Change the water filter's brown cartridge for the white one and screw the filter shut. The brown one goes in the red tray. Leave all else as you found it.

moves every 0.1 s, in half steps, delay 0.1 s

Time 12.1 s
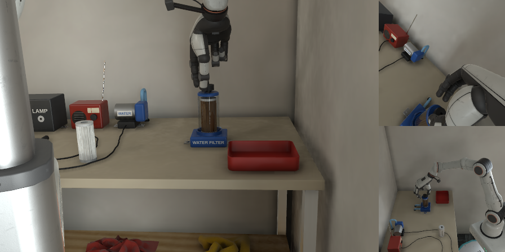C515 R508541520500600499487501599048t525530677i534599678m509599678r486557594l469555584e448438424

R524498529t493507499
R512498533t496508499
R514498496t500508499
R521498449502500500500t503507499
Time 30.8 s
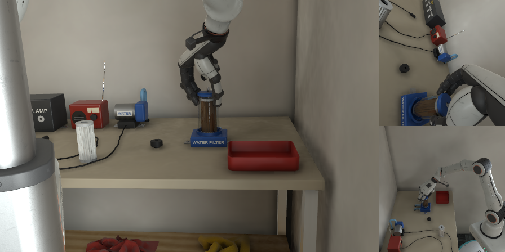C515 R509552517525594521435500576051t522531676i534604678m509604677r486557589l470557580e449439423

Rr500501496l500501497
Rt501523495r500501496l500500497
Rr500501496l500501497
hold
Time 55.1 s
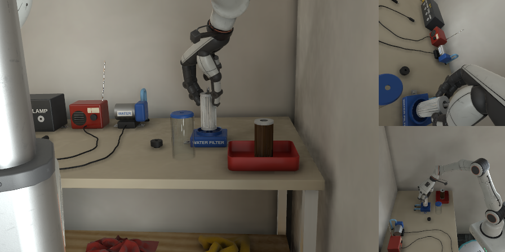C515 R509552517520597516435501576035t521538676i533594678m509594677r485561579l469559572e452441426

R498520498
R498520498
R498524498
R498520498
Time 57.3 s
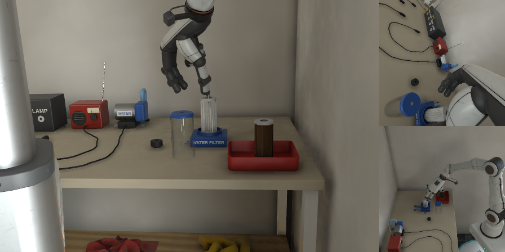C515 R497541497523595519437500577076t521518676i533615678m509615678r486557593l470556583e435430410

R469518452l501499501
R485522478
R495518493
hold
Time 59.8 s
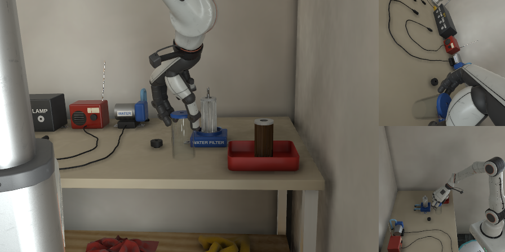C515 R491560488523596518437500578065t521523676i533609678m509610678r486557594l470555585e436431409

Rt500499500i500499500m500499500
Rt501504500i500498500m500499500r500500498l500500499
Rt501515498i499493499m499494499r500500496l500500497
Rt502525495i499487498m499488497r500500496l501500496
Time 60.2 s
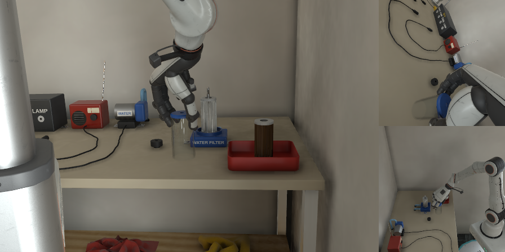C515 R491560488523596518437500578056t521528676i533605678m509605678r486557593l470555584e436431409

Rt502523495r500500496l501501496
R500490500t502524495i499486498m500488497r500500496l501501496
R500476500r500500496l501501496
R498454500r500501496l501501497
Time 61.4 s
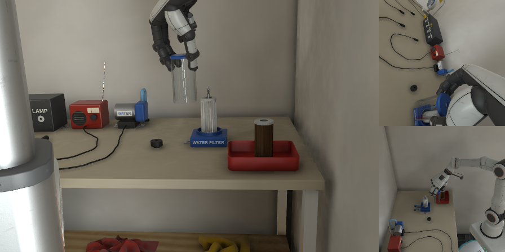C515 R494522492523595519437500578051t521531676i534603678m509603678r486559580l469559573e423428401

R547470577500498500500r499502499
R549484576
R546488573502498500500
R536490558
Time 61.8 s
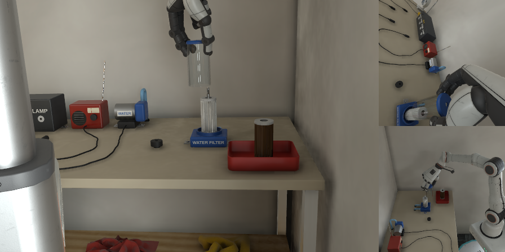C515 R505516510522596518436501577051t521531676i534603678m509603678r485561579l469559572e438432413

R524492543
R513496522
hold
hold
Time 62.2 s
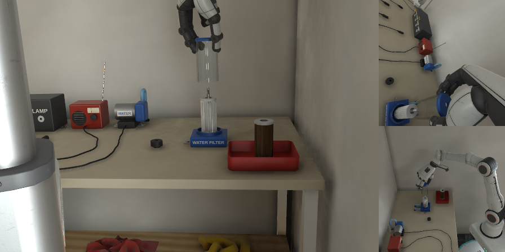C515 R509516517522596518436500577051t521531676i534603678m509603678r485561579l469559572e442434418

hold
hold
hold
hold
R498496498500498500500
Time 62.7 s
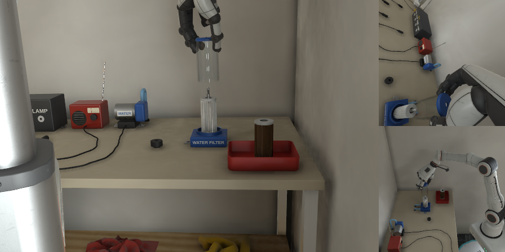C515 R509516517523596519436500577051t521531676i534603678m509603678r485561579l469559572e442434417

hold
hold
hold
R498514498500500502500
R498532498499500504500
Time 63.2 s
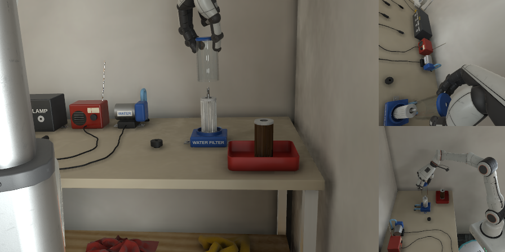C515 R509516517522596519435500576051t521531676i534603678m509603678r485561579l469559572e442434417

R500554498
R500570498
R498582498
R498582498
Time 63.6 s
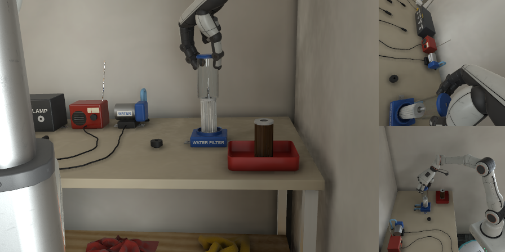C515 R509532517520596518435499576051t521531676i534603678m509603678r485561579l469559572e446436420

R498574498
R498562498
R498546498
R498530498
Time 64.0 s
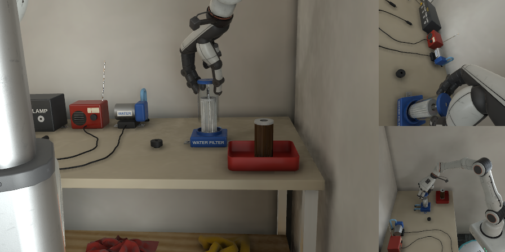C515 R509545517520596518435499576051t521531676i534603678m509603678r485561579l469559572e449438423

R498522498
R498522498
R498522498
R498518498
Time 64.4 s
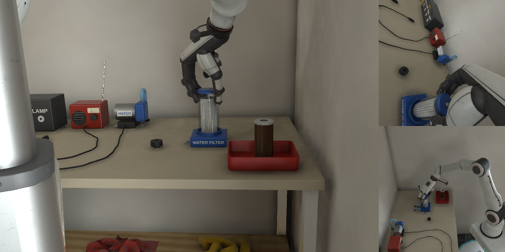C515 R509551517520596518435499576051t521531676i534603678m509603678r485561579l469559572e451440424

R498508498
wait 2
Rt501512498i499493499m500494499
Rt501500500i500499500m500499500
R498500498t500499500i500501500m500501500
Rt500499500i500502500m500502500
R498498498t500499500i500503500m500503500
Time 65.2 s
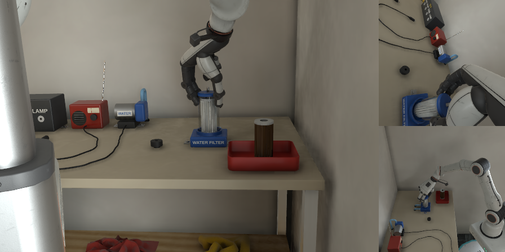C515 R509552517520596519435499576055t521528676i534604678m509605678r485561579l469559572e451440425

R500494500t500498500i500503500m500503500
R500486500t500494500i500505500m500505500r500498505l501498503
R498478498t501495500m500503500l501496505
R496454499500502500500m500502500r500498510l501498507
R490432499r500499507l501499505
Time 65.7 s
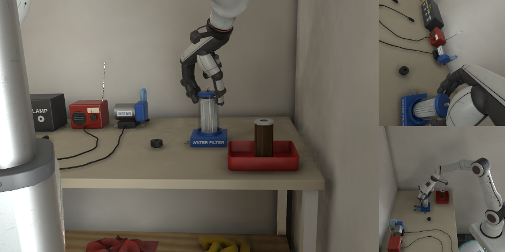C515 R509550517521596519435499576065t521523677i534609678m509610678r485559583l469557575e451440424

R465426497497508506500r500500505
R434442493492514513500r500500503l500500502
R414482489488518516500r500500503l500500502
R406520488488520518500l501500502
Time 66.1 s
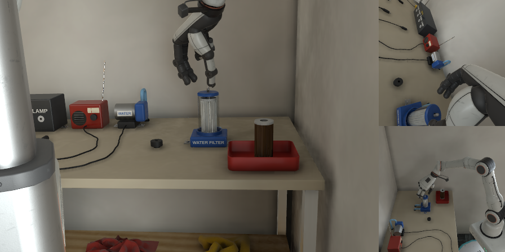C515 R501536516517597515440498580066t521523676i534610678m509610678r486558591l469556581e443435419

R404544489489522520500r500499502l501500502
R408552488488520518500l501500502
R426568490490516515500
R445584493493512511500
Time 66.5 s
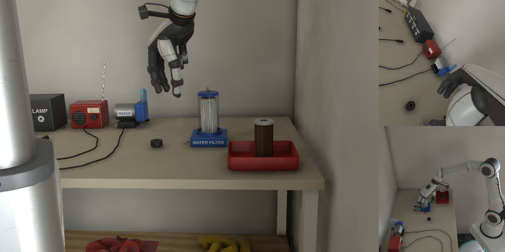C515 R479546512505600503455500589066t522522676i534610678m509610678r486557594l470556584e435432417

R467594494497506506500
R485586496500502502500
R496566499
R500542498
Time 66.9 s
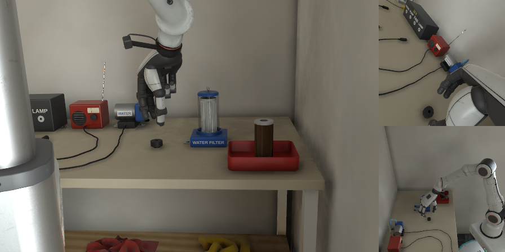C515 R472565511500600499459501591066t522522676i534610678m509610678r486557594l470556584e440435423

R500520498500500500500
hold
hold
hold
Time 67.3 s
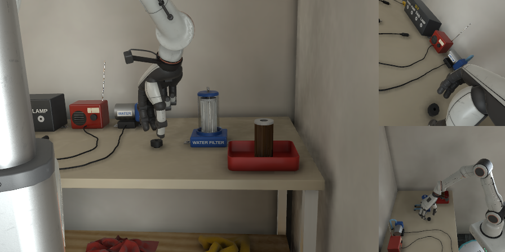C515 R472569511500600499459501591066t522522676i534610678m509610678r486557594l470556584e441436425

R500512500t500503500i500496500m500497500
R502526500t500505500i500494500m500495500
R502530500i500494500m500495500
R500526500t500504500i500494500m500495500
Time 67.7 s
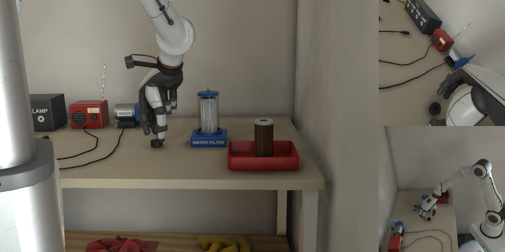C515 R472573511500600499459501591059t522526677i534605678m509606678r486557594l470556584e442437426

R498522500t500504500m500496500
R498520498m500497500
Rt500501500
R500502498t500508499i500496499m500496499r500500498l500500498
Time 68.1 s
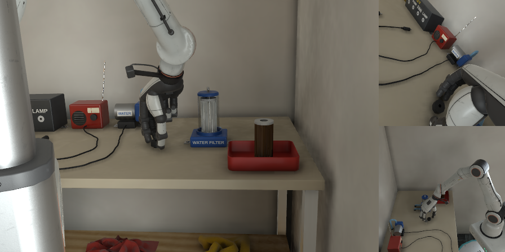C515 R472578511500600499459501591050t522530677i534601678m509602678r486557594l470556584e445439429

Rt500501500i500499500m500499500r501500500l500500501
Rt499500500i500501500m500501500r500500501
Rt499500500i500498500m500498500r500500501
Rt500507500i500491500m500492500
Rt500511500i500488500m500489500
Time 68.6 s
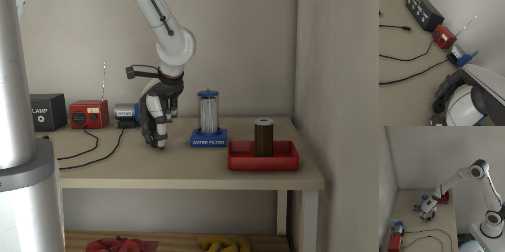C515 R472578511500600500459500591044t521533676i534598678m509599678r486557594l469556585e445439429

Rt500511500i500495500m500490500
Rt500504500i500495500m500495500
Rt500500499m500500499l501500499
Rt500506498i499495499m500497498r500500497l501500497
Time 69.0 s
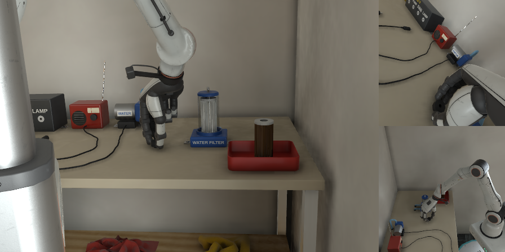C515 R472578511500600500459500591027t521541677i534589679m509590678r486557594l469556585e445439429

Rt501513497i499494498m500495498r500500496l501500496
R498496498t501512497i499495498r500500496
R498482498t501510498r500500496l501501496
R500464500t501509498r500500496
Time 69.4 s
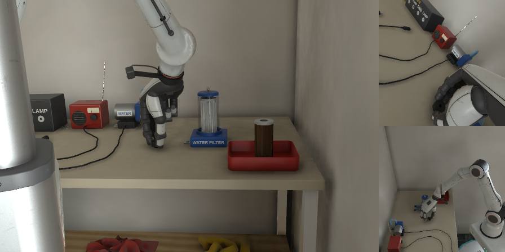C515 R472578511500600500459500591025t521542676i534588678m509590677r486557590l470556581e445439429

R500438500r500500496l501501497
R498420498r500501496l500501497
R500404500t501510498i499494499r500501496l500501497
R506400499500498500500t501511497i499494498m499494498r499501496l500501497
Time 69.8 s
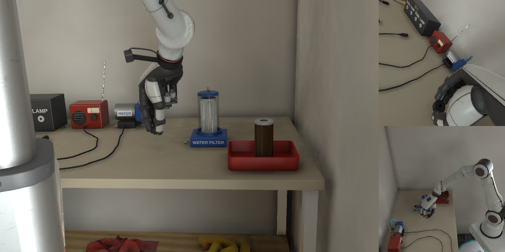C515 R472563511501600500459500591025t521542676i534588678m509590677r486557585l470557576e437434421

R522404501500494502500t502513497i499493498m499493498r499501497l500501497
R541412507500490502500t502514497r499501497
R566430509498482500500i499493498r500502498l500501498
R584450511498478500500
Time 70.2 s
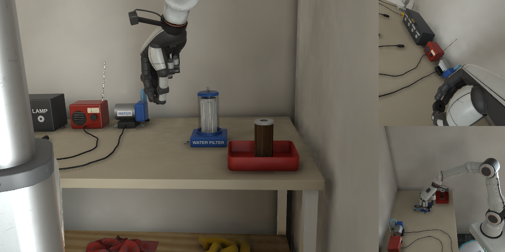C515 R477545512500600501455499590025t521542676i534587678m508589678r486558581l469559573e436432417

R597464513498476502500
R597472513498474502500r499502499
R590478512498476500500
R578484510500480498500
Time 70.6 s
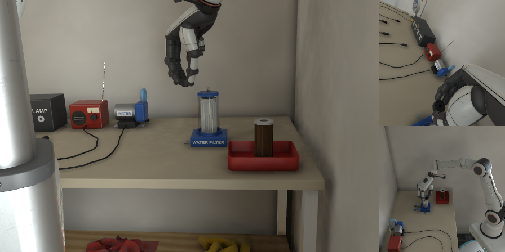C515 R496536515500600500440500580024t522542676i534588678m508589678r486560580l469559572e449439425

R553494507500486498500
R531504502500492500500
R510506501
hold
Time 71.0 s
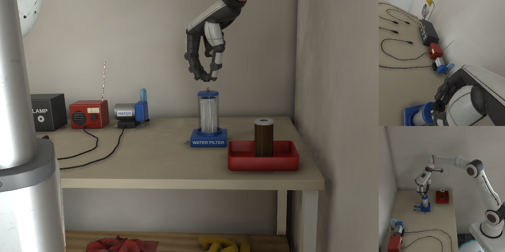C515 R509535517499600500431500573024t522542676i534588678m508589678r485561579l469559572e459448432

hold
R500498498500500498500
hold
R498500498
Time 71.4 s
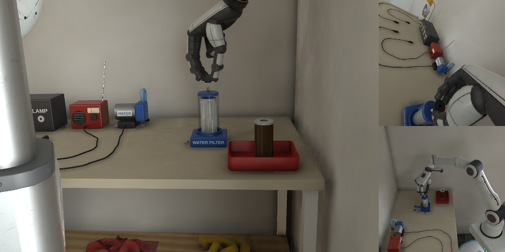C515 R509535517500600500431500573024t522542676i534588678m508589678r485561579l469559572e459447432

R498508500
R498516500
R496520499
R496516499
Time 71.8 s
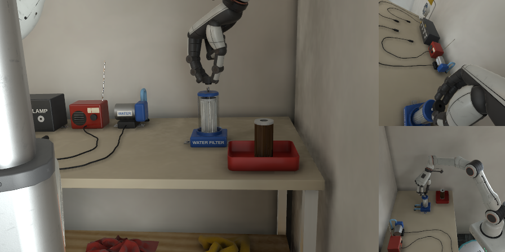C515 R510537517500600500431500573024t522542676i534588678m508589678r485561579l469559572e460448432

R498516498
R500514498
hold
R498504498
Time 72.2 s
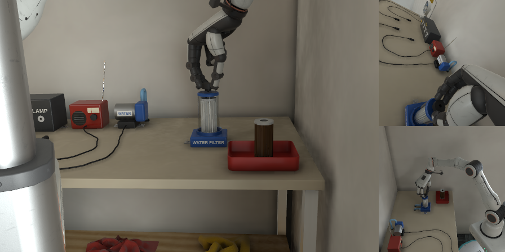C515 R509540517500600500431500573024t522542676i534587678m508588678r485561579l469559572e460448432

Rt500514496
hold
R498504500500506500500
R498502500500534500500
R500502500500566500500
R498502498500582500500
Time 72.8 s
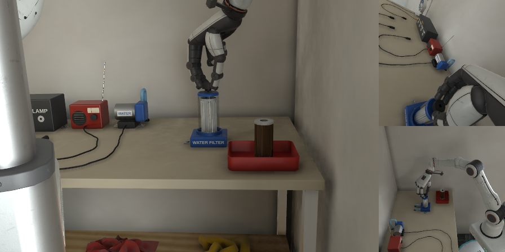C515 R509541517500600500439500579024t521542676i534587678m508588677r485561579l469559572e458446431

R498500498502580500500
R498500498502550498500
hold
hold
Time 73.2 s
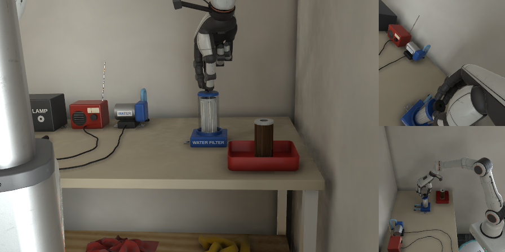C515 R509540517499600500486500599024t520543676i534587678m508589678r485561579l469559572e447438423

hold
Rt501507499i499497499m500497499
Rt499500500i500499500m500499500
Rt500499500i500501500m500501500
Rt500499500i500502500m500502500
Rt500498500i500503500m500503500
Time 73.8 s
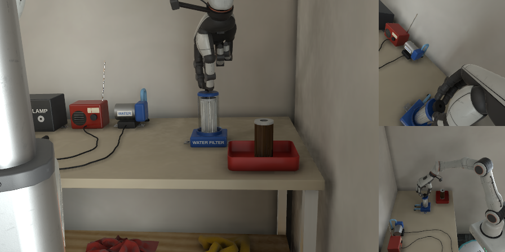C515 R509541517500600500487500599027t520541676i534588678m508590678r485561579l469559572e447437422

Rt500498500i500503500m500503500
R500498498t501492500i500509500m500508500r500498505l501498504
Rt501494500l500498504
Rt501497500r501496506l501497508
